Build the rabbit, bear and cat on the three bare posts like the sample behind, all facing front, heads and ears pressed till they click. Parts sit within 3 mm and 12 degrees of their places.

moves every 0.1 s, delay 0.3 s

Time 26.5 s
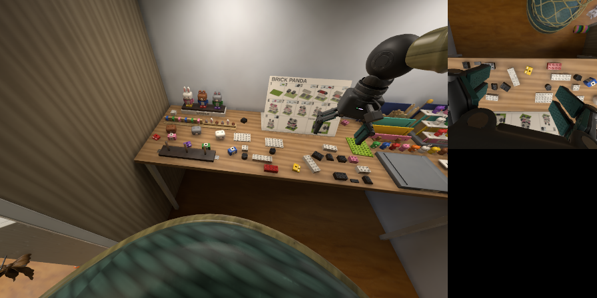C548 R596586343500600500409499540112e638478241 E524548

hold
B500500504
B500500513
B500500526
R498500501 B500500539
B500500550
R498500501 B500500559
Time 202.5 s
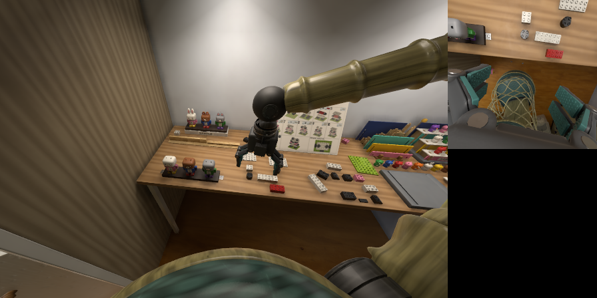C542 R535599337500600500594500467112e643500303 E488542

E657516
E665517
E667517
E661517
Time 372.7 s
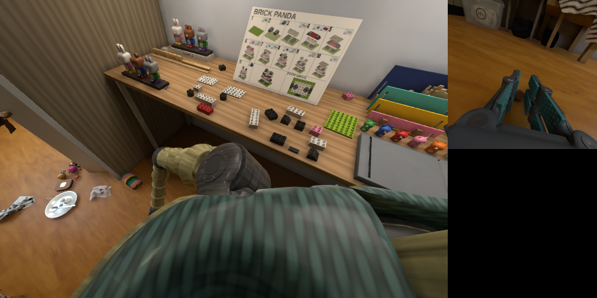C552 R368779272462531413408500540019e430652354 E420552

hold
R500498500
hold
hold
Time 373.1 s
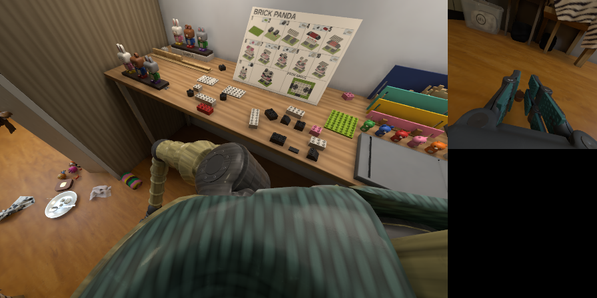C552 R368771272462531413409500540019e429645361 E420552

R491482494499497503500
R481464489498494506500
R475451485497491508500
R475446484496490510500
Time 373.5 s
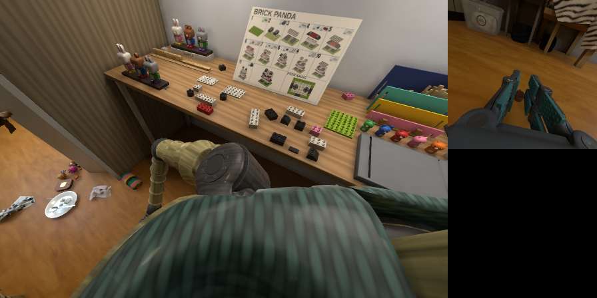C552 R368769272462530412408500540019e429645361 E420552

R475438481495488511500e481469503
R475431481495487512500e479464502
R476424479495486514500e477458501
R478419478495485516500e477455500
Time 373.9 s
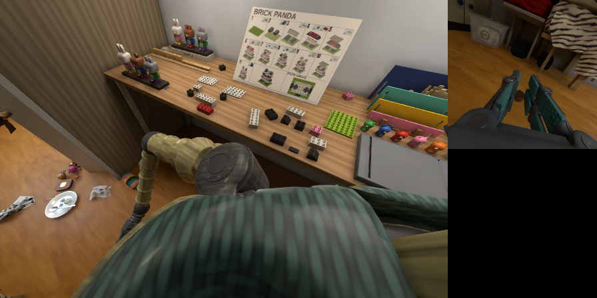C552 R359751266469523408405490530019e422634362 E420552

R483413478496483517500e478451500
R487409478496482518500
R492405479496481519500
R497404480496480520500
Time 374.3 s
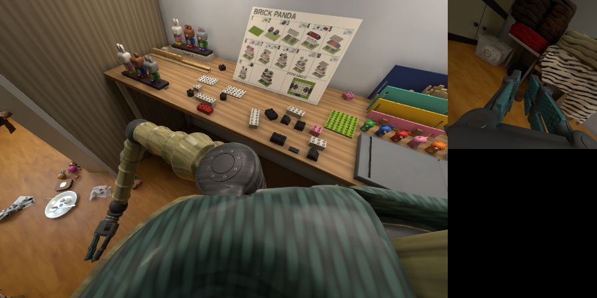C552 R348719257484512402405472512019e413617363 E420552

R503401481497479521500
R509402482498478523500
R516404485498477524500
R521406487499477524500
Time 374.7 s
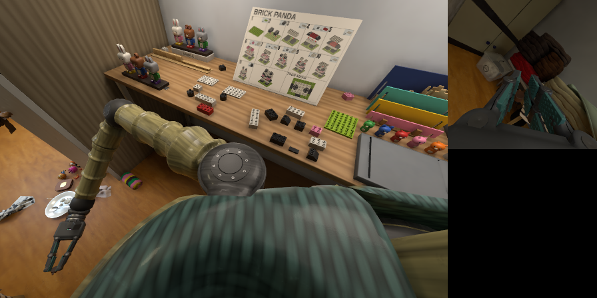C552 R344679248509506401416446489019e405592363 E420552

R525410490500476525500e504432495
R529414493501476526500e509433495
R533420496503476526500e514433495
R535425498504476527500
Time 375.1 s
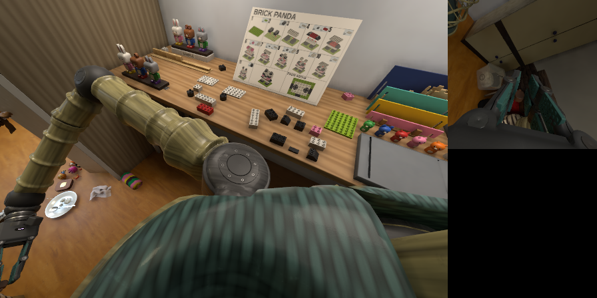C552 R352632241541514410452419466019e403563362 E420552

R536431500505476527500
R537436502506476527500
R536442505507477527500
R534447507507478526500e533446495
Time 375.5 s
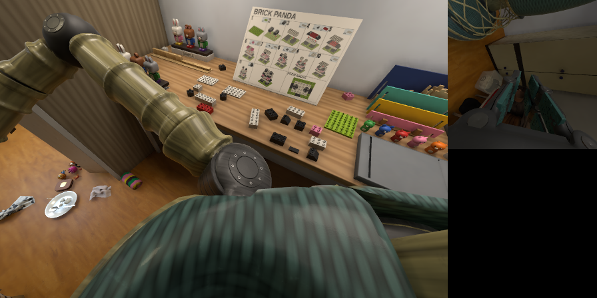C552 R366598240559539429502412453019e409533361 E420552

R532452508508479526500e535451495
R529455508509480526500e537452494
R527459508510481525500e539455493
R525462508510483524500e539460493
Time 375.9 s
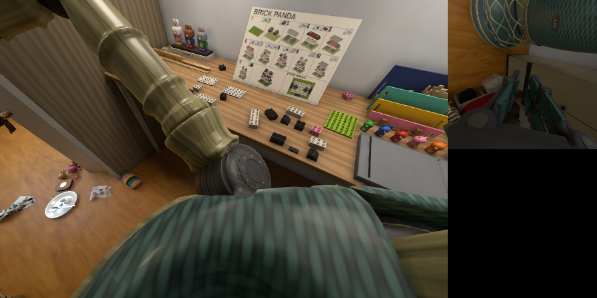C552 R380577242558565451545424453019e422507358 E420552

R523465508510484522500
R520467508510485521500
R517471506509487520500
R515474506509489518500
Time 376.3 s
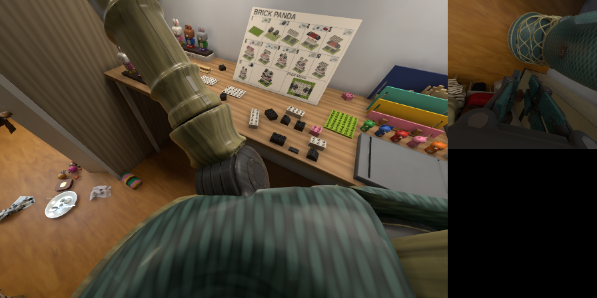C552 R393557246535591478584459464019e440488356 E420552

R514477505508490516500
R511480503507492513500
R506488502504496508500e513494499
R502496500
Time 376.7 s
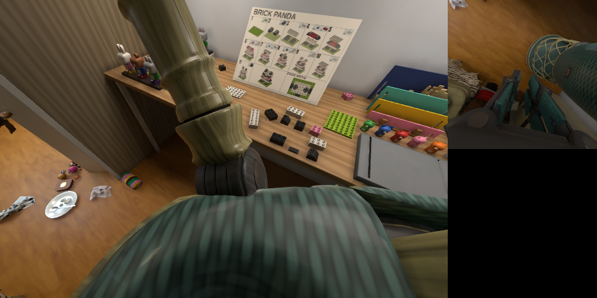C552 R399546249512599493596486476019e456476354 E420552

hold
hold
hold
hold
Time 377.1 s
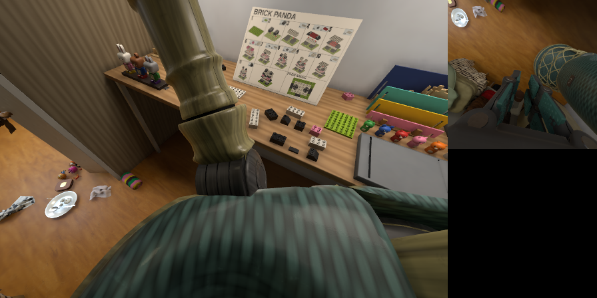C552 R403541250500600500598500483019e463472354 E420552

B500500497
R500500500500499500500 B503500490
B507500479
B511500468
B514499458
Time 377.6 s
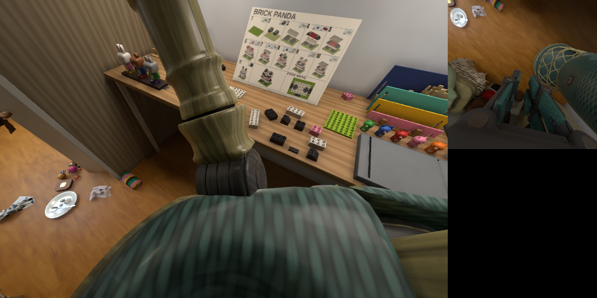C552 R402541250500600500598500482019e463472354 E420552

B517499449
R500500501500501500500 B519499441
B522499434
B524498429
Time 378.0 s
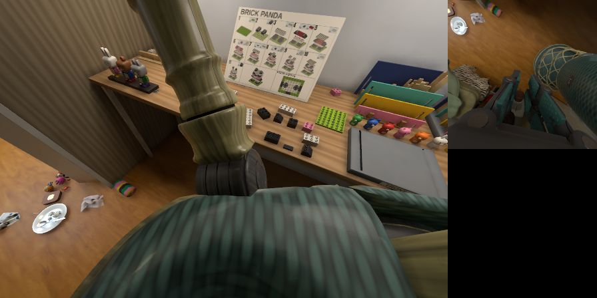C552 R402541250500600500599500483019e462472354 E420552

B525498424
R501499500 B526498422
R501499500 B526498422
B526498422
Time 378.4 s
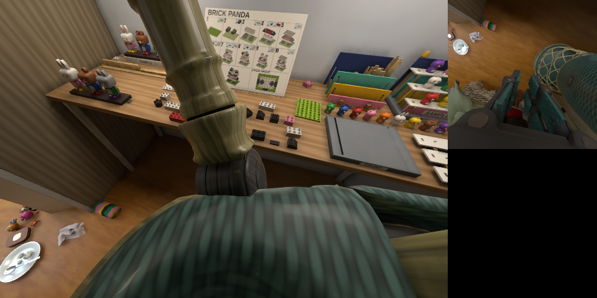C552 R402541250500600500598500482019e463472354 E420552

B526498424
B525498428
B522498433
B520499440
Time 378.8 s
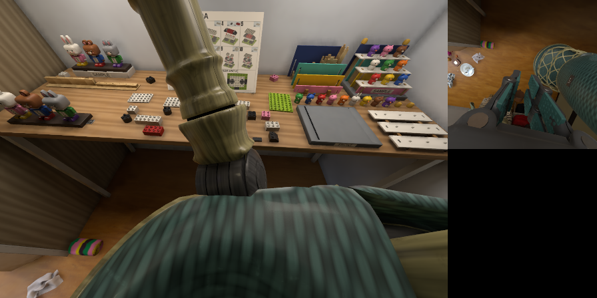C552 R403541250500600500598500482019e465472356 E420552

B517499449
B515499456
R500500499 B512499465
R500500499 B508499476
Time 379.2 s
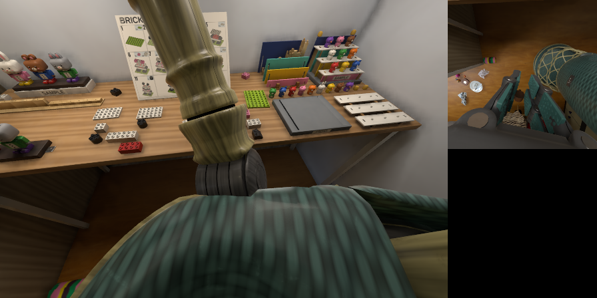C552 R403541250500600500598500482019e463472354 E420552

R500500498 B504499487
R501499498501499500500
hold
R500500499500500500500
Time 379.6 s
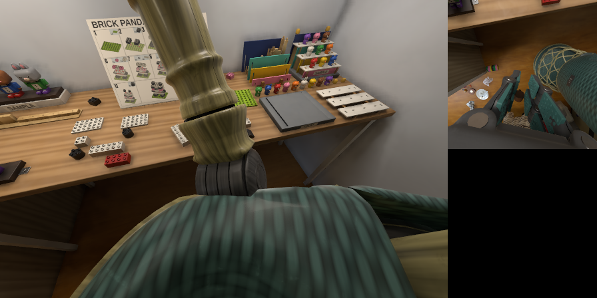C552 R402541250500600500598500482019e463472354 E420552

hold
hold
B500500500 E507499
E527496
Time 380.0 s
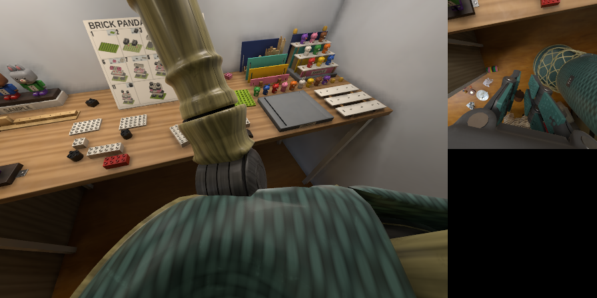C552 R403541250500600500599500483019e463472353 E420552

E558490
E591484
E620479
E640475
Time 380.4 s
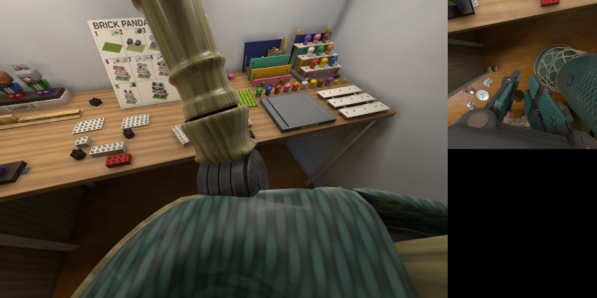C552 R403541253500600500598500480019e467472355 E422552

E648474
E644475
E628477
E602482
